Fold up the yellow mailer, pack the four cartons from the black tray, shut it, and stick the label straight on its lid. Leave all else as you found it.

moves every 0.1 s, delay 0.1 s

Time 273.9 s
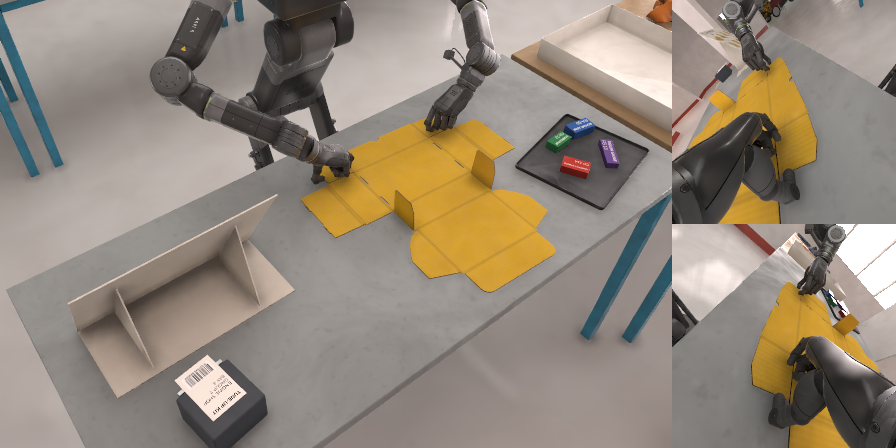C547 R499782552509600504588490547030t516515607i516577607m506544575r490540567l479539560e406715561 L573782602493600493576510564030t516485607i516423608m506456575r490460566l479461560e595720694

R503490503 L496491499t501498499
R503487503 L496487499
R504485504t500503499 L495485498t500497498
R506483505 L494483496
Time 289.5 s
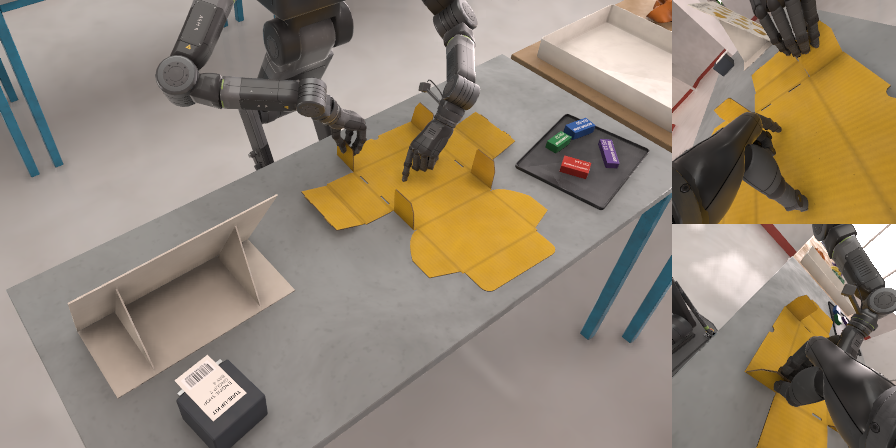C547 R508765563502600497583500556000t515537624i521549625m502549624r487549622l473548609e413711554 L555778558500600498574501568074t515515621i515396624m506457574r490460566l479461560e583724648

R511499485516501511500
R511500485516501512500
R511501484516501512500
R511503485516501512500
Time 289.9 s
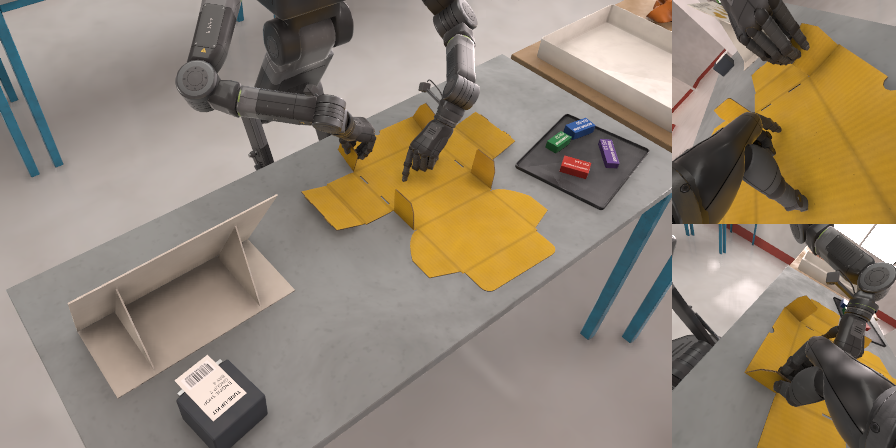C547 R511763559487597520582499557000t515537624i521549625m502549624r487549622l473548609e425712551 L555778558500600498574501568074t515515621i515396624m506457574r490460566l479461560e583724648

R511505485516501512500
R511506485515500512500
R512508484512500510500
R512511483508500506500
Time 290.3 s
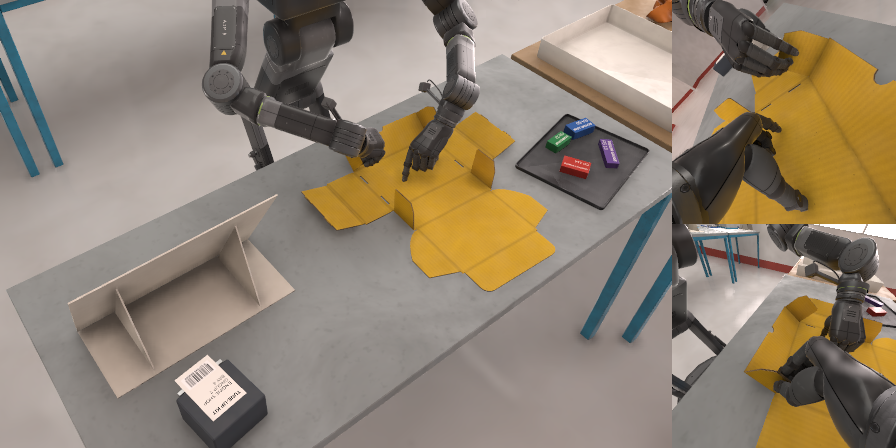C547 R514763554472587541582499557000t516537624i521549625m502549624r487549622l473548609e441712549 L555778558500600498574501568074t515515621i515396624m506457574r490460566l479461560e583724648

R512513483499501500500t504541476m503489494r502493496
R511516484490501494500
R508518488485501491500
R505518491483500489500
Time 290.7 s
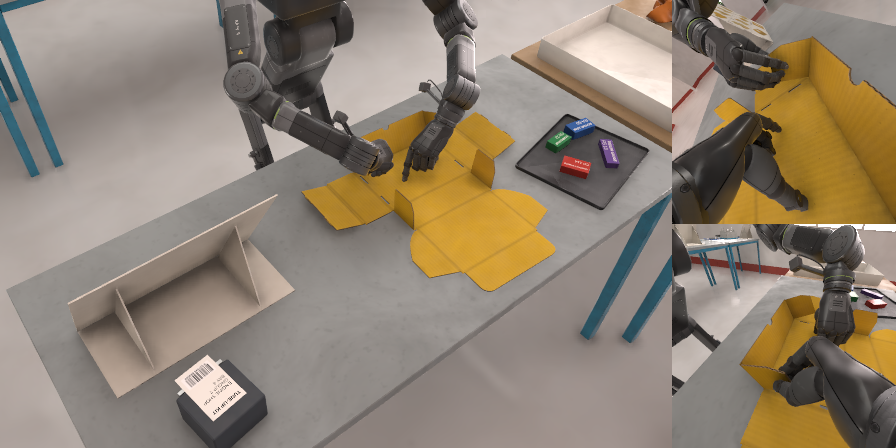C547 R518766548471586543583499556000t517538624i521549625m504549625r487549622l473548609e450712549 L555778558500600499574501568074t515515621i515396624m506457574r490460566l479461560e583724648

R503519494483500489500e476504500
R502519496484500489500
R501515498489500493500
Rt502541476r501496499
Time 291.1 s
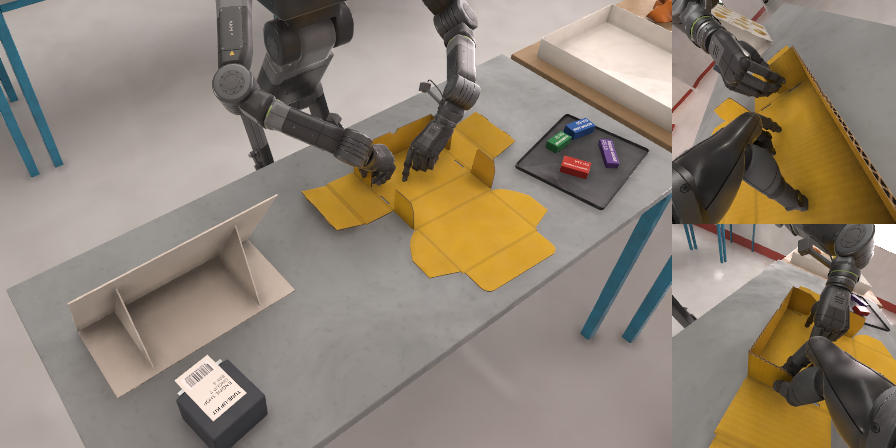C547 R521771544483595526583500556000t516538624i521549625m505549625r487547621l473548609e443713549 L555778558500600499574501568074t515515621i515396624m506457574r490460566l479461560e583724648

R499509500498500499500
hold
hold
hold
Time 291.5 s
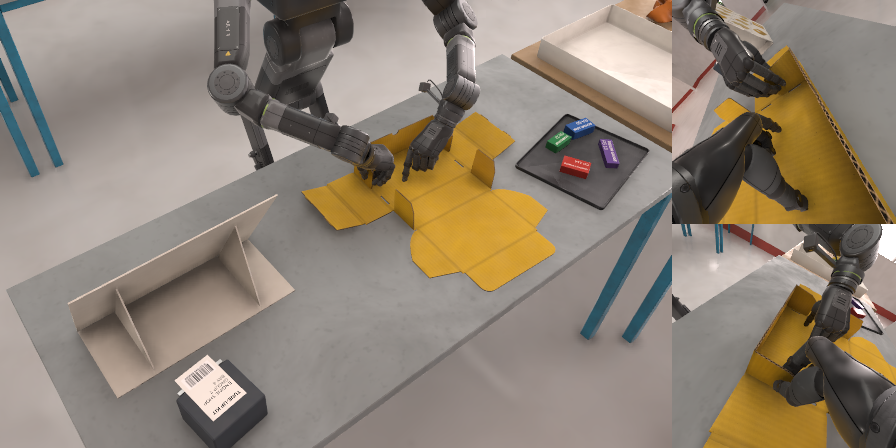C547 R521772544488597519583499556000t516538624i521549625m505549625r487546621l473548609e441713549 L555778558500600499574501568073t515515621i515396624m506457574r490460566l479461560e583724648

R499508499t500527488i498485493m500493496r501497499 Li502513503
Rt500505498i500497499m500499499r500499500
R499507500t500499500i499501500m500501500r500501500l500501500
Rt499499500i499501500m500501500r500502500l500502500
R499504500t499499500i500502500m500502500r500503500l500503500
Rt500499500i500507502m500503500r500503500l500503500
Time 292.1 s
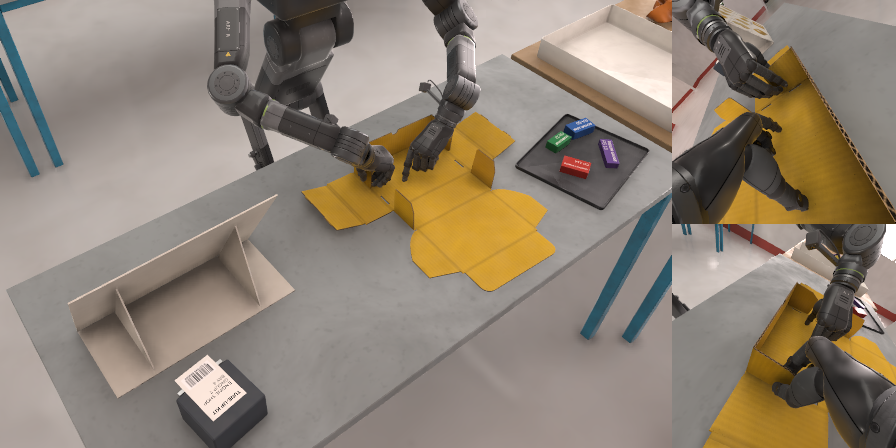C547 R521773544487597519582500557001t517534625i521549625m505551625r487547621l473550609e441713550 L556778557500600499574501568074t515515621i516396624m506457574r490460566l479461560e583724648

R500500500t499495499i500508499m500509500r500511501l500509500
R501497499499500499500t499489499i500519498m500514500r500515500l500514500
R505486493494500496500t499486500i500519499m500514500r500519501l500518500
R509476487489500492500t499491500m499513500r500512500l500511500
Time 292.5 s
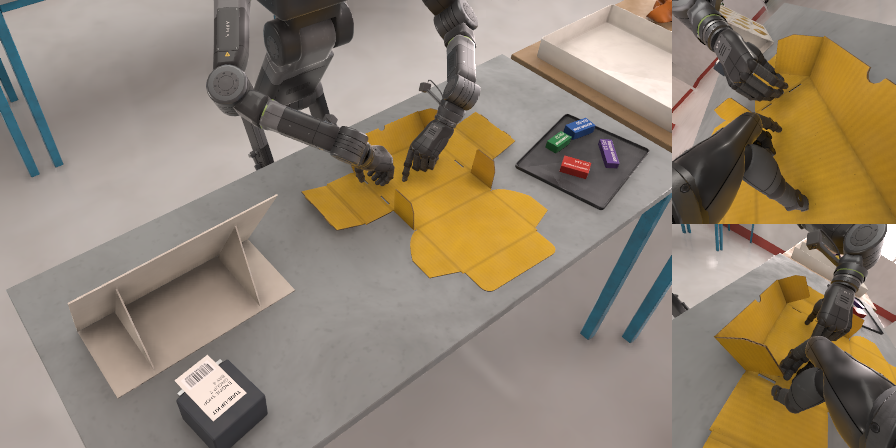C547 R521773544489598517582500557021t516527624i521563624m505562625r487560622l473562609e440713550 L556778557500600499574501568074t515515621i516396624m506457574r490460566l479461560e583724648

R511470484486500490500t499497500r500509500l500510500 Li500513503
R512471483485500490500i500501500
R516477478487500491500
R520484472490500493500 Lt497493502
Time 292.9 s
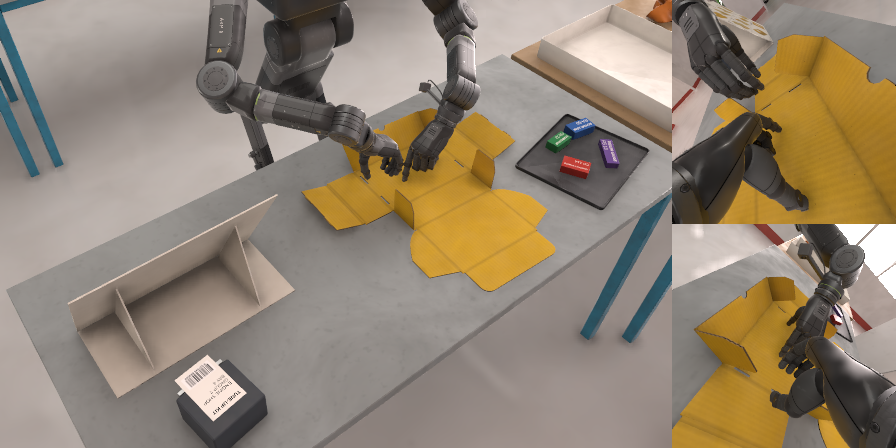C547 R525762537500600500582500557036t515521624i521572625m504572625r487572622l473574610e436710547 L556778557500600499574501568074t515515621i516396624m506457574r490460566l479461560e583724648

R524492467494500495500
R525497465496500497500
R526499465496500497500 Lt498492502
R524499467496500498500
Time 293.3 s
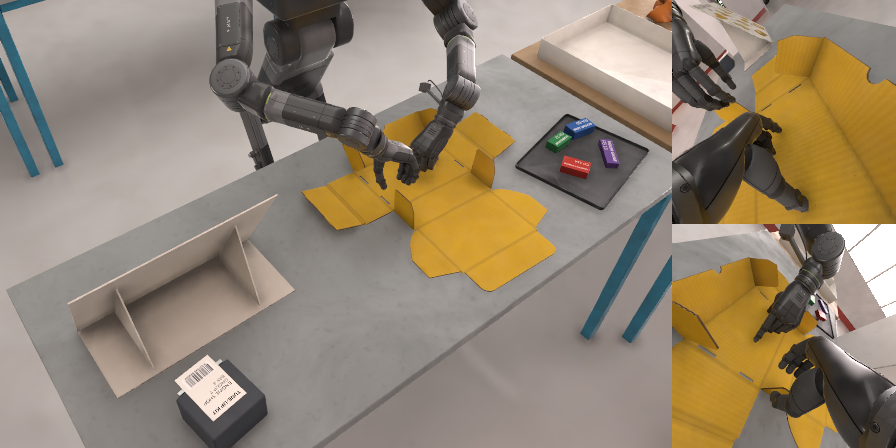C547 R535758522508599489582500557036t515521624i521572625m504573625r487573622l473575609e444707546 L555778557499600498574502568074t515516621i515397624m506457574r490460566l479461560e583724649

R515500480497500499500
R506500492
Lt497493501
Lt497493501
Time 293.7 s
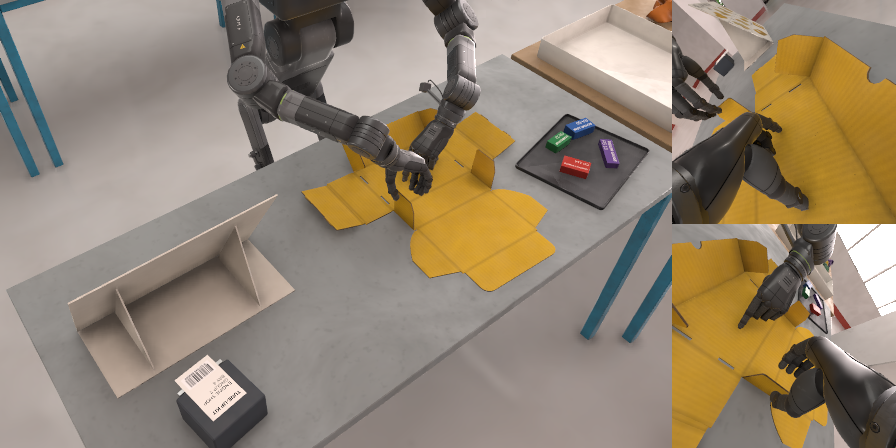C547 R541758515510599486582500557036t515521624i521572625m504573625r487573622l473575609e454705546 L555778557499600499574501568073t515514622i516396624m506457574r490460566l479461560e583724648

hold
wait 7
Lt497493501
hold
R501504499t500504500i500496500m500495500r500494500l500496500
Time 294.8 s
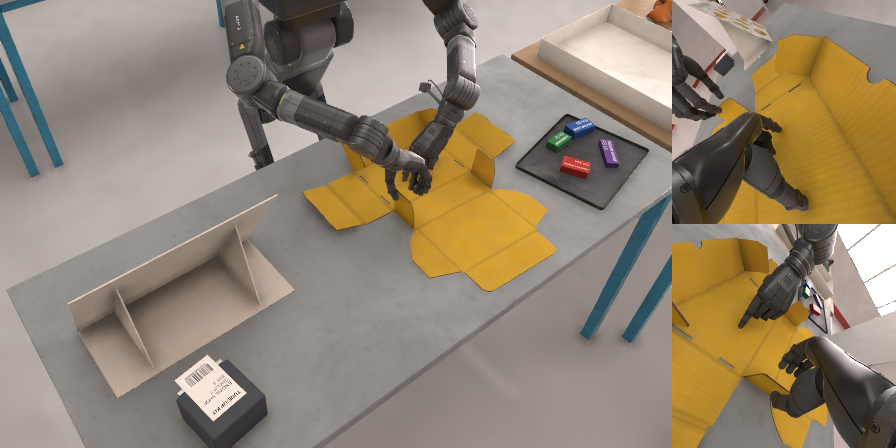C547 R540758515510598486582500557036t515521624i521572625m504573625r487573622l473575609e454705546 L555778557500600499574501568073t515515622i515396624m506457574r490460566l479461560e583724648

R501510499 Li500513503
R501516500t500504500i500496500m500495500r500494500l500496500
R501518500t500503500i500496500m500495500r500494500l500495500
R500515500t500503500i500496500m500495500r500494500l500495500
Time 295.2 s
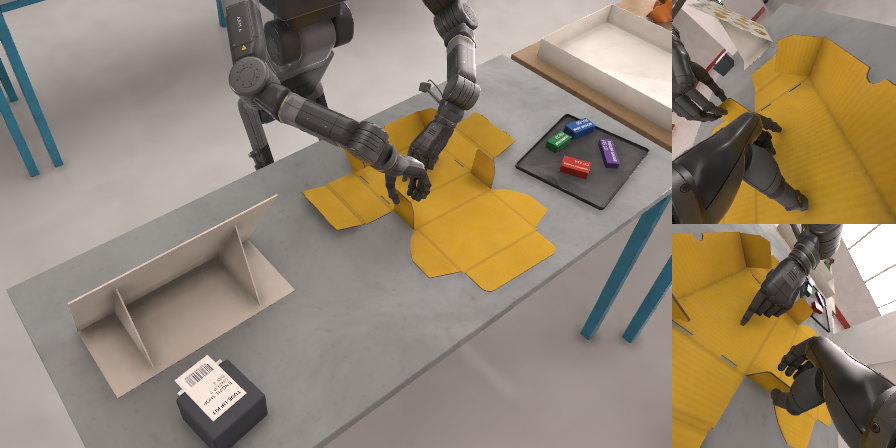C547 R541763514510598486582500557027t515525624i521568625m504567625r487566622l472570610e455706547 L555778558500600499574501568073t515515621i515396624m506457574r490460566l479461560e583724648

Rt500503500i500496500m500495500r500494500l500495500e500500501
Rt500503500i500496500m500495500r500494500l500494500
Rt500503500i500496500m500495500r500494500l500494500
Rt500504500i500496500m500495500r500494500l500494500 Lt497492502
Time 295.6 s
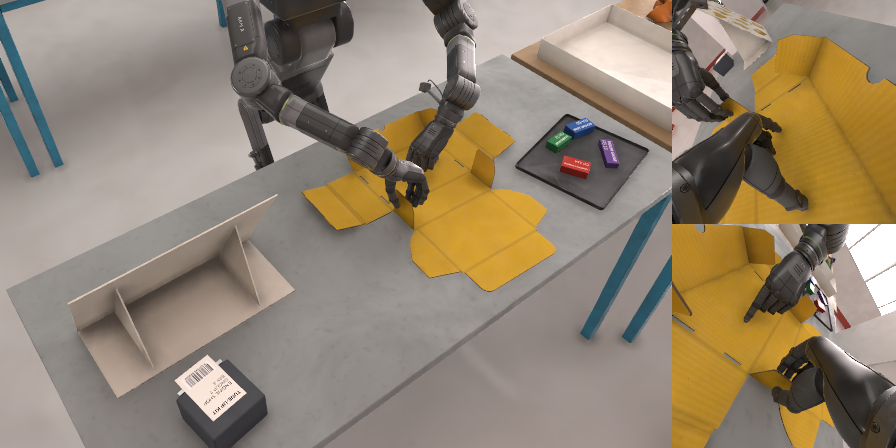C547 R540765514510598485582500557018t515529624i521562625m504560625r487558622l472563610e455707548 L555778558500600499574501567073t515515621i515396624m506457574r490460566l479461560e583724648

Rt500504500i500495500m500495500r500494500l500494500
Rt500504500i500495500m500495500l500494500
Rt500504500i500495500m500495500l500495500 Lt497492502
Rt500504500i500495500m500495500
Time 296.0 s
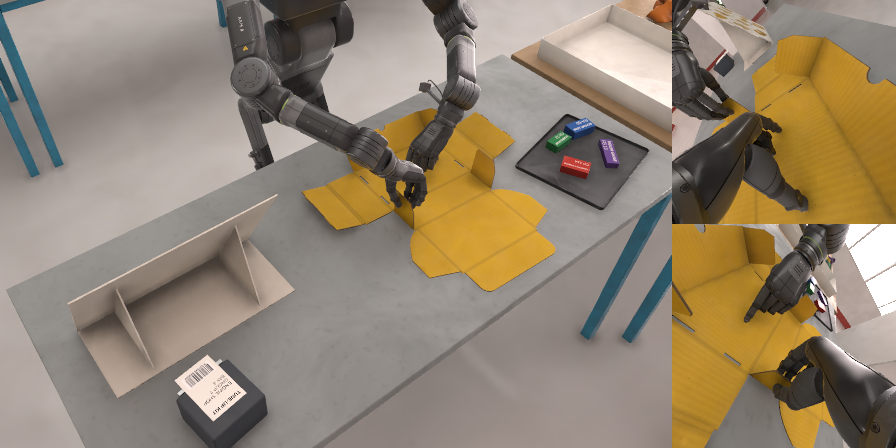C547 R540765514510598486582500557007t515533624i521557625m504554625r487551622l472555610e455707548 L555778557499600499574501567073t515515621i515397624m506457574r490460566l479461560e583724648

Rt500504500i500495500m500497500
Ri500496500
Rt501515495i499493497m501496498r500496499l501496500
Rt504530486i499485492m501491495
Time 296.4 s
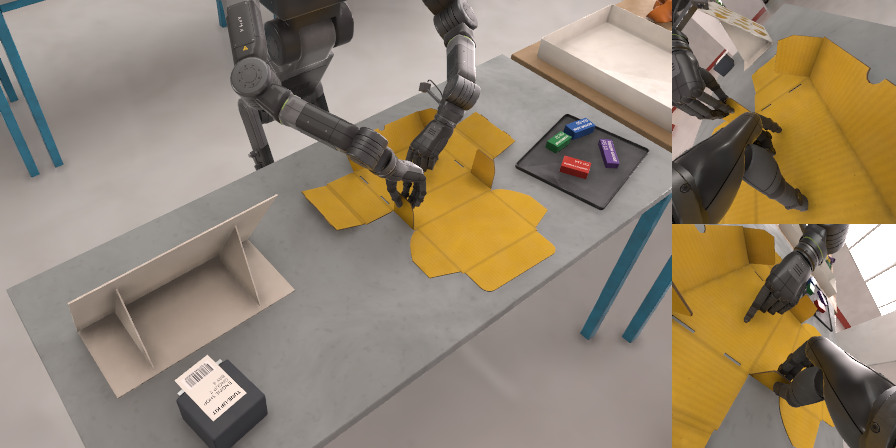C547 R540765514510598486582500557001t515536624i521552626m504551626r487551622l472553610e455707548 L555778558499600499574501568073t515515622i515397624m506457574r490460566l479461560e583724648

Rt506540476i498480488m501488492r501493497
Rm501488493r502493496
Rt505540477i494480490m501487494r502493497
Rt506539477i497480489m502487493 Lt497493501
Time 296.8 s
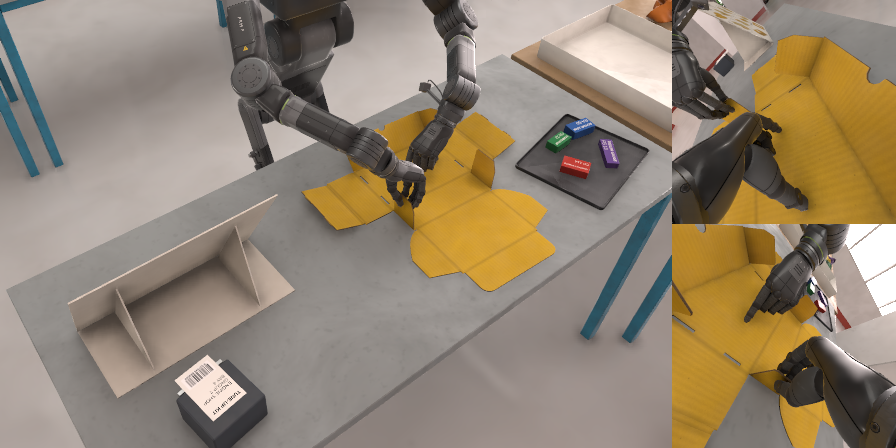C547 R540766515510598486582500557000t515539623i522550624m502550625r487550622l473549610e455707548 L555778557499600499574501568073t515515622i515397624m506457574r490460566l479461560e583724648

Ri497479489
Li501512503
R499499501496501497500
R496499506491501493500
R494498509487501491500
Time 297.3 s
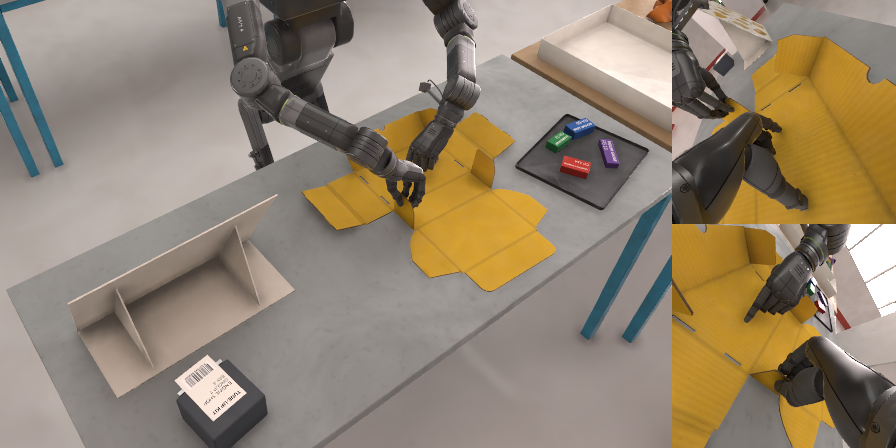C547 R540766515510598485582500557000t515538624i522550625m502550625r487550622l473549610e454708548 L555778558500600499574501568073t515514622i515396624m506457574r490460566l479461560e583724648

R493498511486500490500
R492499512485500489500
R492500512485501489500m503486492r502492496
R492501513485501490500
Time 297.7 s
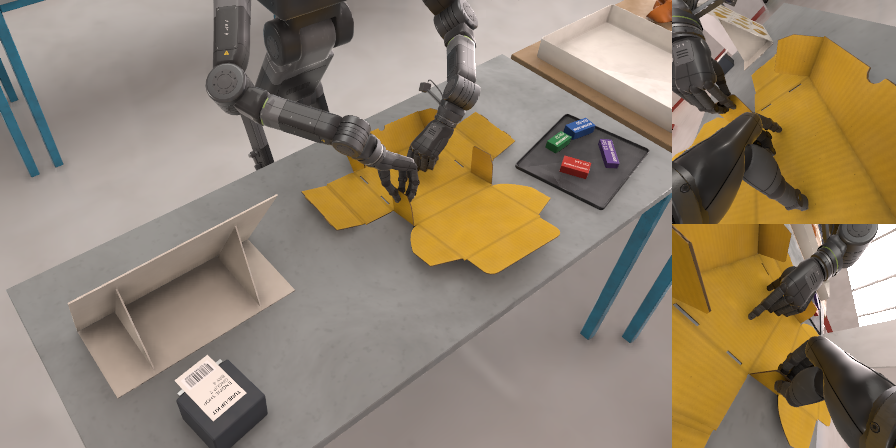C547 R538764518524590465582500557000t515539623i522550625m502550625r487550622l473549610e439712549 L556778557500600499574501568073t515514622i516396624m506457574r490460566l479461560e583724648

R492502513486500490500
R491503513486500490500
R491505514486500490500
R490506516490500493500
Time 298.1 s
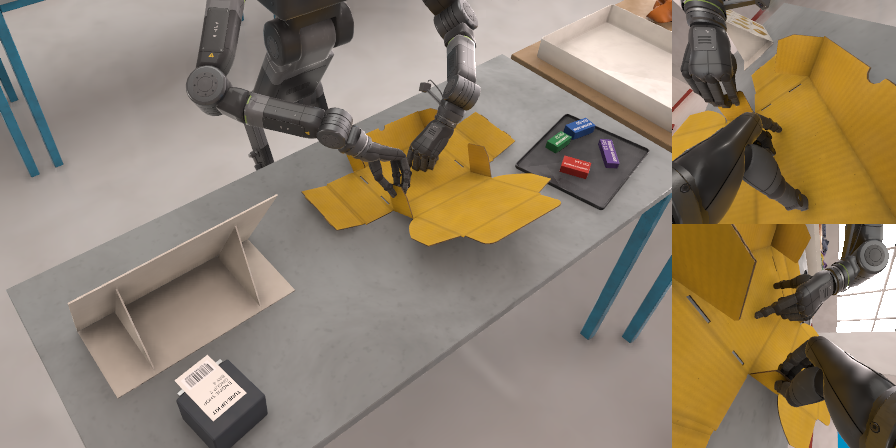C547 R536764521536577447583500556000t515539623i522550625m504550625r488550622l473549610e427716553 L556778557500600499574501568073t515514622i516396624m506457574r490460566l479461560e583724648

R488508518498500498500 Li500513503
R488511517506500505500
R489514516513500509500
R491517514516501512500
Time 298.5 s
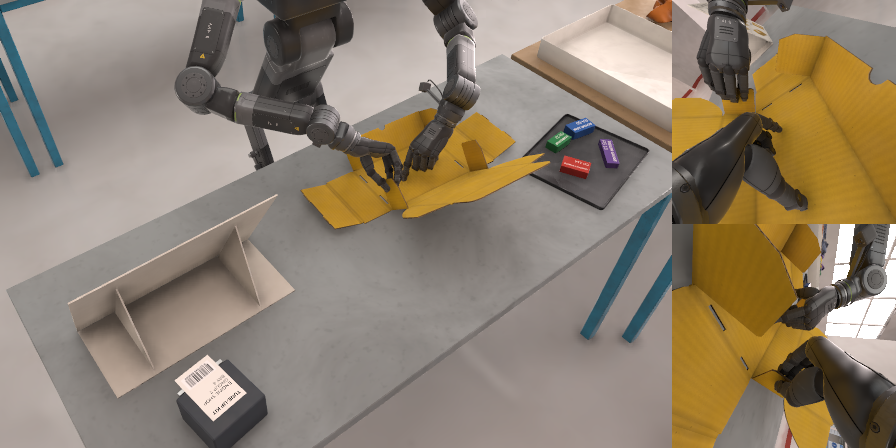C547 R532765527540571442582500557000t514538624i522550625m504550625r488549622l473549610e420718557 L555778558500600499574501567073t514514622i516396624m506457574r490460566l479461560e583724648

R492519512517501513500t509540477i498481490m501488493r500494497 Li499512503
R492523510518500513500l501497499
R493526507518500513500 Lt499493501
R495524504515501511500
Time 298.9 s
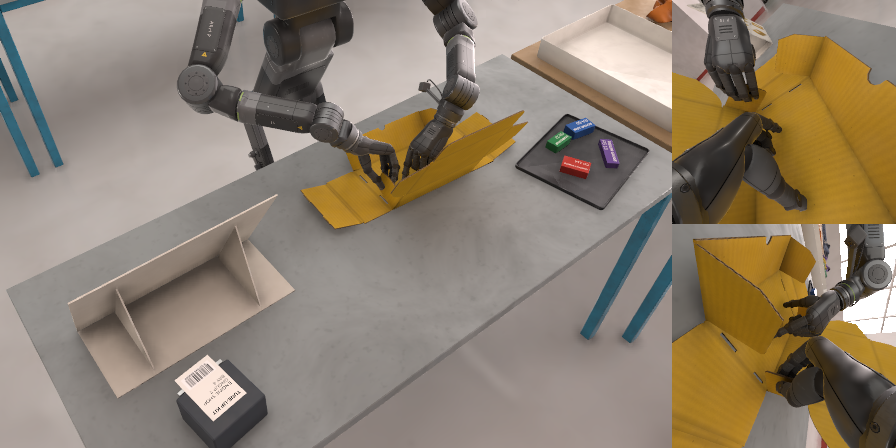C547 R530768532531584455582500557000t512538623i520550625m505550624r488550622l473550610e423716554 L555778558500600499574501567073t513514622i515396624m506457574r490460566l479461560e583724648

Rt511540476m500488494l500498499 Lt500494501
hold
Lt501493502
hold
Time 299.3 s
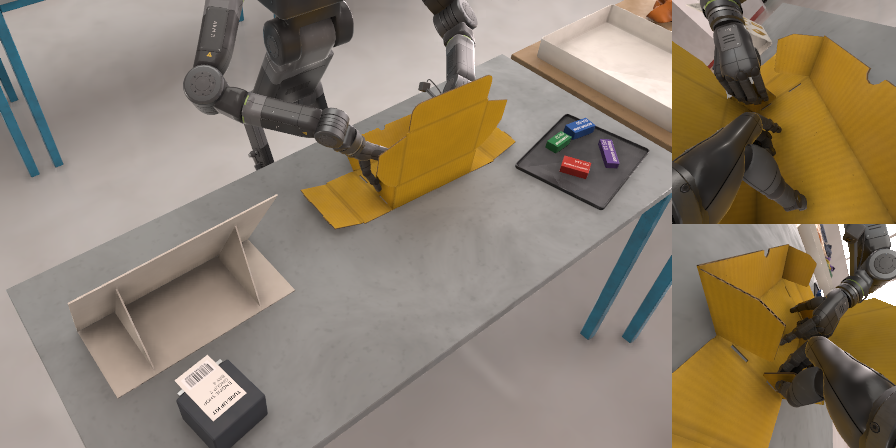C547 R528772535523592467582500557000t513539623i520550625m503549624r487549621l473548609e426717554 L555778558500600499574501567072t513514622i515396624m506457574r490460566l479461560e583724648

Rt511539477i499480489l498499500
Lt501493501
Lt501494501
Lt502494501
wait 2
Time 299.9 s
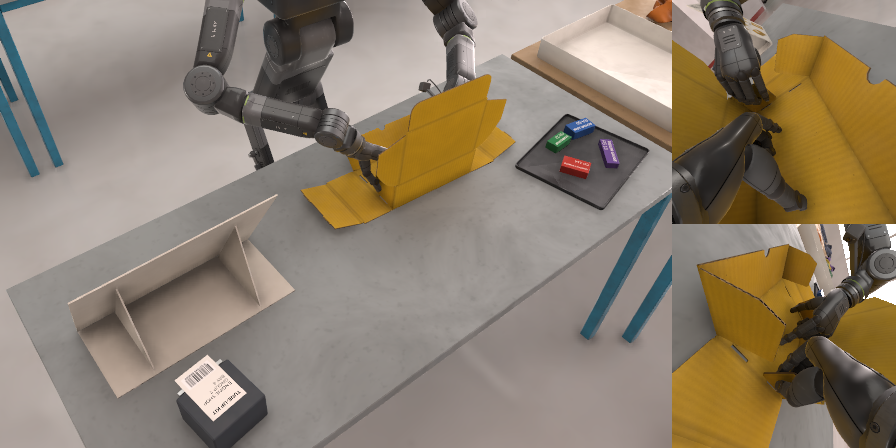C547 R528773535523592468582500557000t514539623i521550625m502549624r487549621l472548609e426717554 L555778558500600499574501567072t514514621i515397624m506457574r490460566l479461560e583724648

Lt502494501
hold
L502507502i500511502
L502490502t502494501
L502471502t503495501
L502454500t501501501i501504501
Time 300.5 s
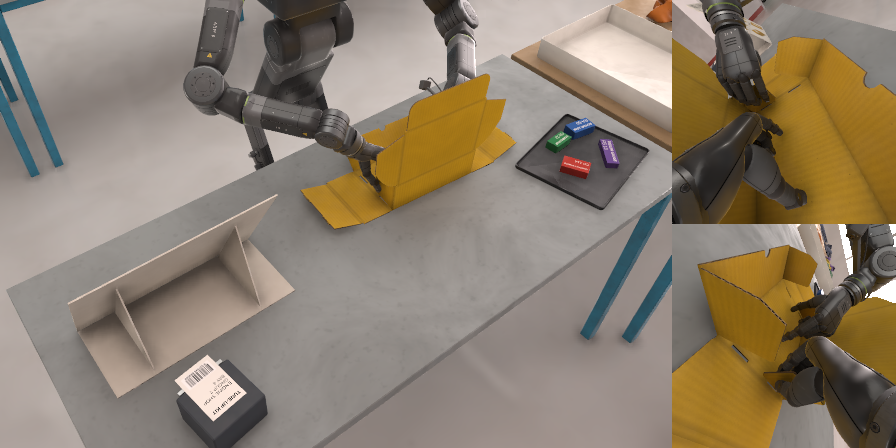C547 R528773534523592468582500557000t514539623i521551625m502549624r487549621l472548609e426717554 L555777558500600500574500567065t515509622i515403626m506457574r490460566l479461560e584724648

Rt510539477i498478488r501496498l501499499 L500450500t499503501i500491499e516482497
Re502498498 L500450501t499503501i500488498
L502456505498500501500t499502500
L506466518492500503500i500496499
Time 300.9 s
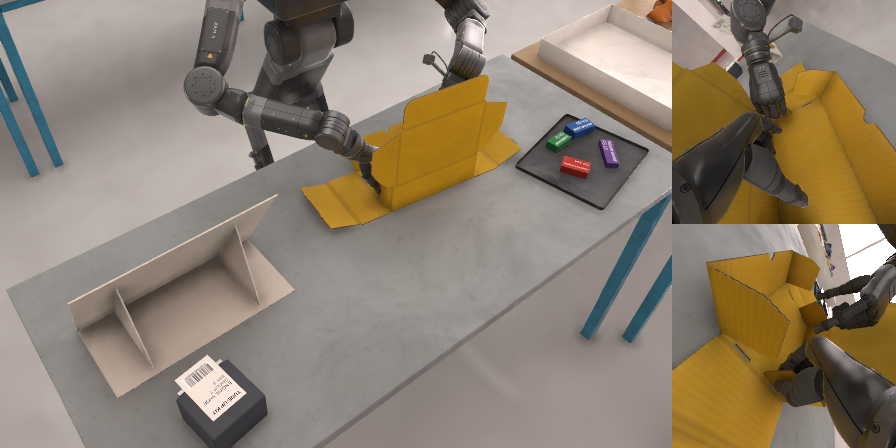C547 R528773534522592468583500556000t515539623i520552625m502549624r488548620l473547608e426716553 L556756559500600499574500567070t515512623i515396624m506457574r490460566l479461560e590717648

Rr501498499 L511478530486500504500
L514490538483500505500
L514495540482500506500
L514498541481500506500
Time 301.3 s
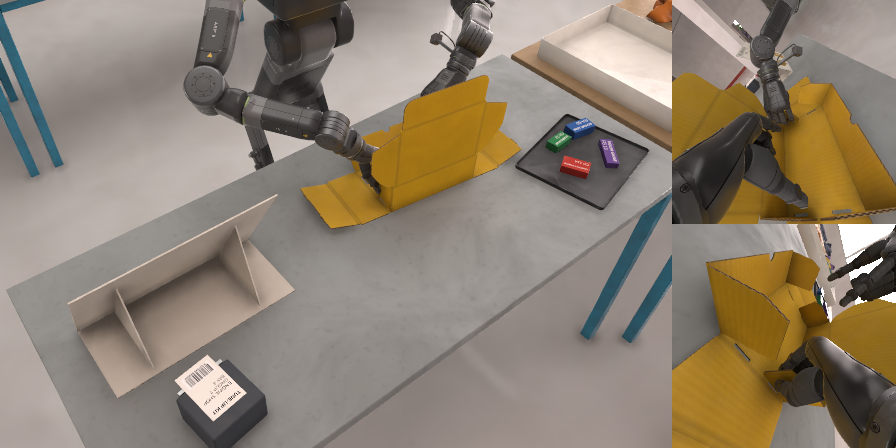C547 R528773533522592468583500556000t515539623i520552625m502549624r488548620l473547608e426716553 L561748570494598480573518566072t515512623i515395624m506457574r490460566l479461560e596718664

L514498540481500505500
L514499539481499505500
L513499534483499505500
L508500520
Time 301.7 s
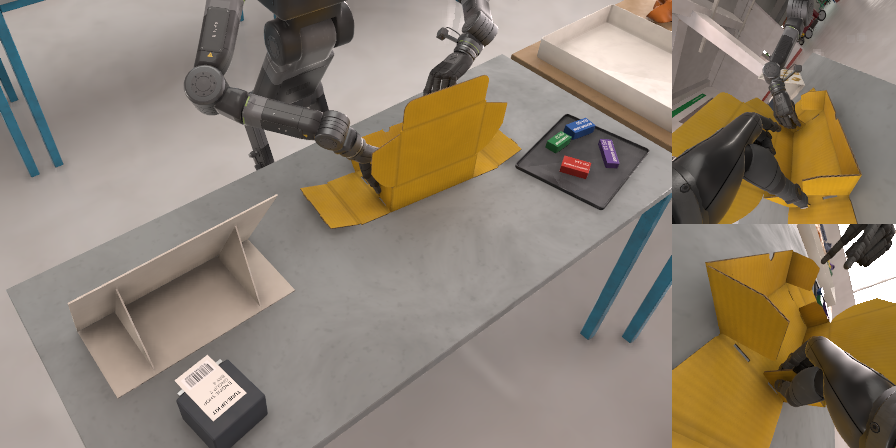C547 R528773534522592468583500556000t515539623i520552625m502549624r488548620l473547608e426716553 L566747585487588455570540559072t515512623i515394624m506457574r490460566l479461560e597718692

L503500507497500501500
hold
hold
hold
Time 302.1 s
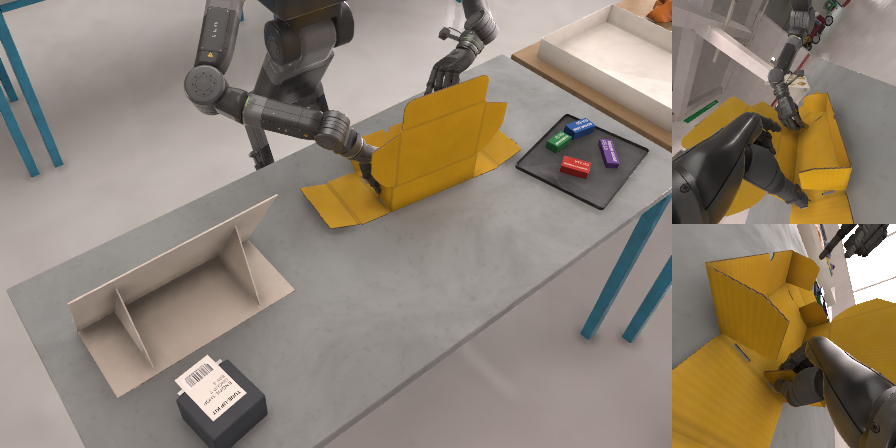C547 R528773534522592468583500556000t515539623i520552625m502549624r488548620l473547608e426716553 L568746588486585450570545556072t515512623i515394624m506457574r490460566l479461560e595717701

Rm503488493r500499499
L500501499
hold
Rm501489494r500499500
hold
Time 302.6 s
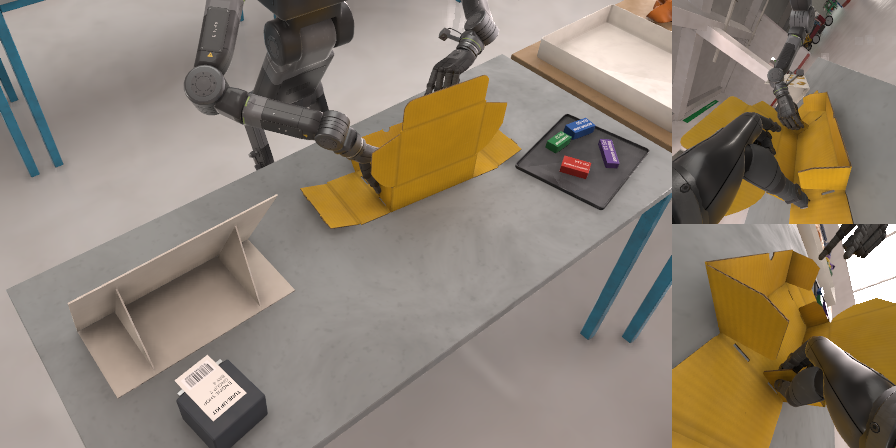C547 R528773533522592468583500556000t515539623i520552625m505549624r488548620l473547608e426716553 L568747588486585450570545556072t515512623i515394624m506457574r490460566l479461560e595717700

hold
Rt509538477i499477487m503487493
Lt501499500i500499500
Lt523485503i502492497m500500510r500500502
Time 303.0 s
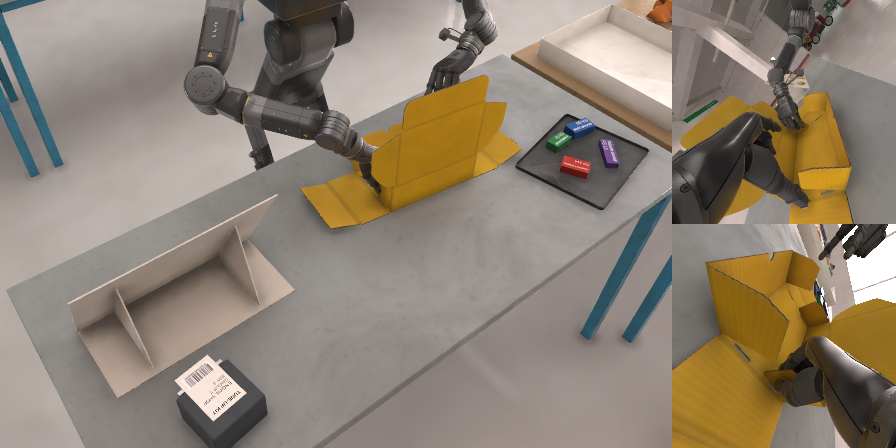C547 R528773533522592468583500556000t515540623i520552625m503549624r488548621l473547608e426716553 L568747588486585450570545556072t515512623i515394624m506457574r490460566l479461560e595717700

Rm500489494 Lt552456494i505479489m498483538r499497524l501502507
Lt557427475i509471482m497436549r495464552l495488534
Lt528413457i509474481m498402522r493411538l484450542
Lt489426458i506482483m501411487r494406507l479424519
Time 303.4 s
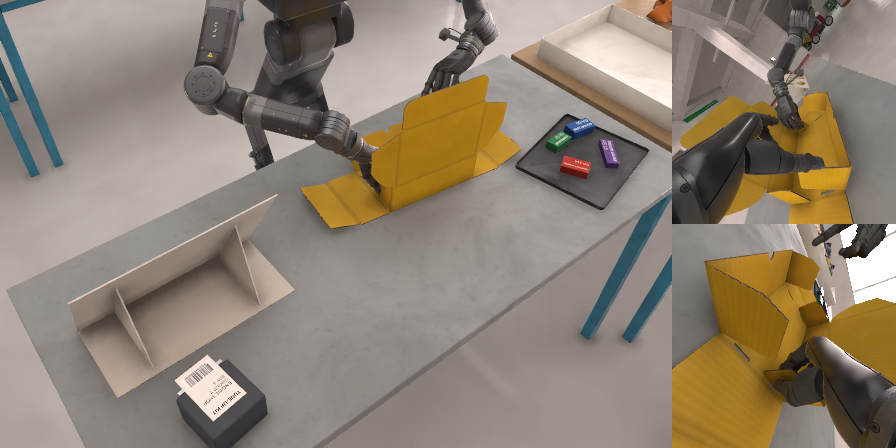C547 R528773533522592468583500556000t516540623i520552625m506550625r488549621l473547608e426716553 L568747588486585450569545556050t568471617i520375614m504436616r489455596l480462574e595717700

Lt476457475i503491490r497436479l484435493
Lm501485487l496468485
Lt491495498m500496495r500492492l501488491
L499504499498501501500t497498499l501493494
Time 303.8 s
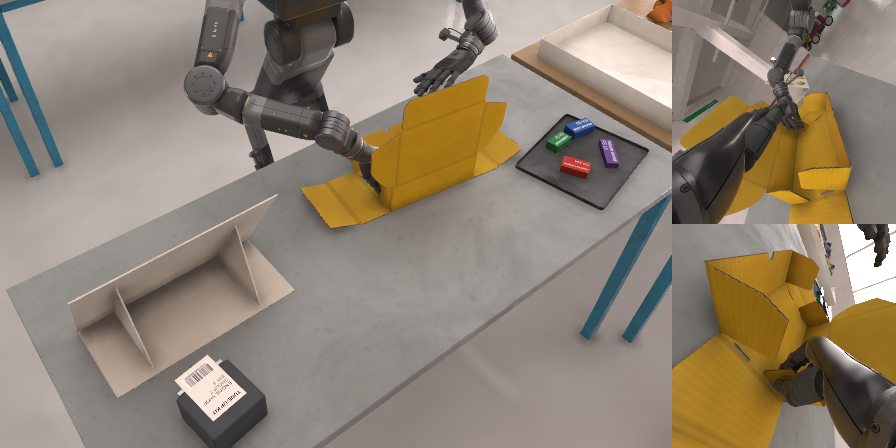C547 R528773533522592468583500556000t516540623i520552625m506550625r488549621l473547608e426716553 L568747588486585450570545556029t559398575i526360601m505348604r482358601l459384591e595717700

L500516498492505502500m500499499r500498498
L501528497487508504500l500498497
L502534496484509505500t501501500l500498498
L502534495485508505500l500499498
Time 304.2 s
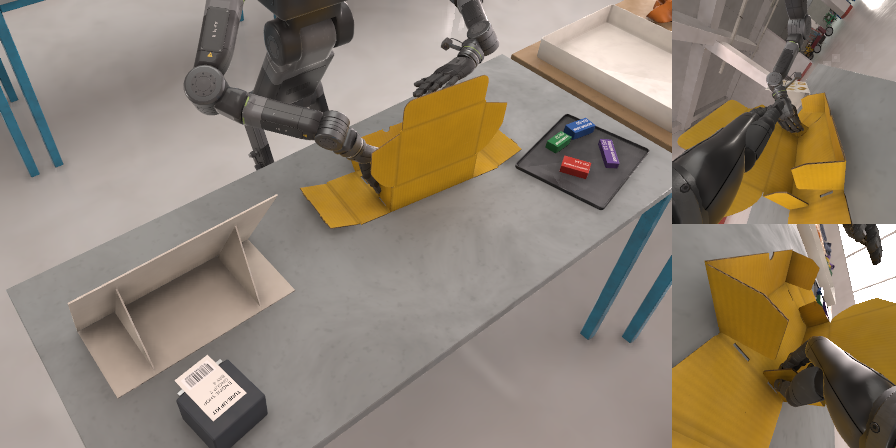C547 R528773533522592468583499556000t516540623i520552625m506550625r488549621l473547608e426716553 L568753587480580443571552547028t556396574i526360601m504346602r482355597l460377586e590723700

L502531494488505503500t499500500l500499499
L502527492492502501500t499499500l500499499
L505520487497501500500
L509514482502500502500l500498498
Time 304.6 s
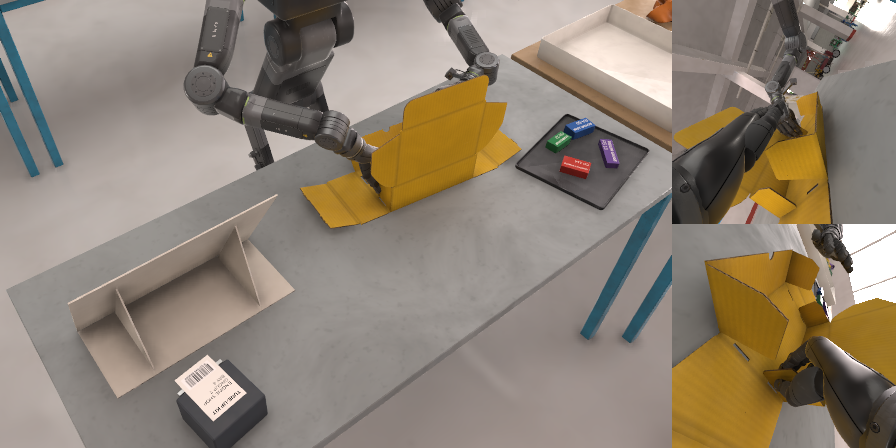C547 R528773533522592468583499556000t516540623i520552625m506550625r488549621l473547608e426716553 L568765584470567432571563531028t556396574i526360601m504347602r482355597l460377586e580734694

L512509479508500505500
L513508479513500507500t501500500
L512511480516500508500
L510515484517500509500t501501500
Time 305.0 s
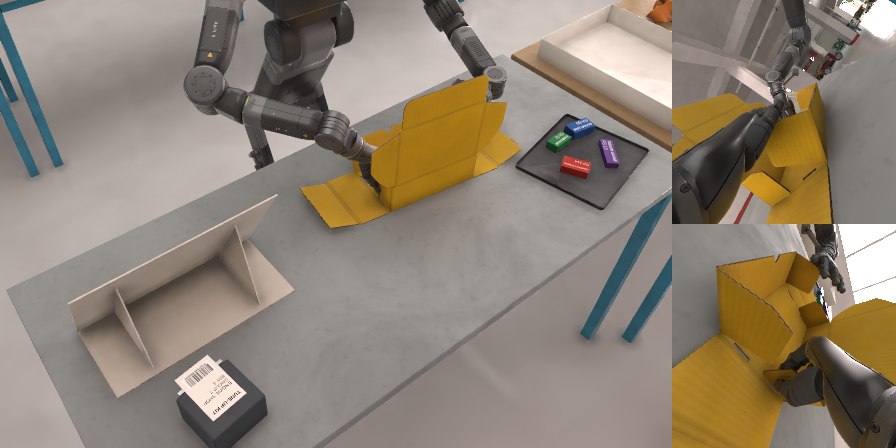C547 R528773533522592468583500556000t516540623i520552625m506550625r488549621l473547608e426716553 L572770577466571438567565537028t556396574i526360601m504347602r482355597l460376585e581734682

L507517488517500509500t499500501e508491469
L505519492517500509500t500501501e506492472
L501520496517500509500e502494476
L499519501515500508500t501502502e500497482
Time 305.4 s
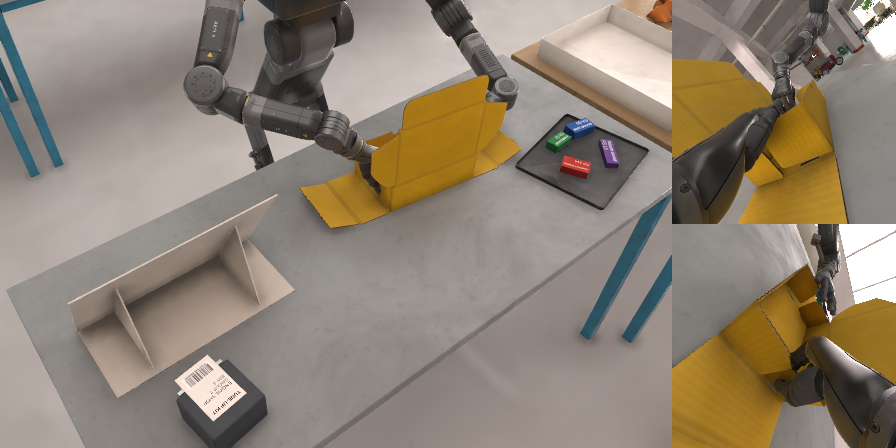C547 R528773533522592468583499556000t516540623i520552625m506550625r488549621l473547608e426716553 L576775572455578456559562552027t553395573i526360601m504347602r482355597l460376585e584730669

L497514503509500504500t504503502e498499491
L497510504t506503502l500501500e498501499
Ll498502502
Lt505503502l498502502
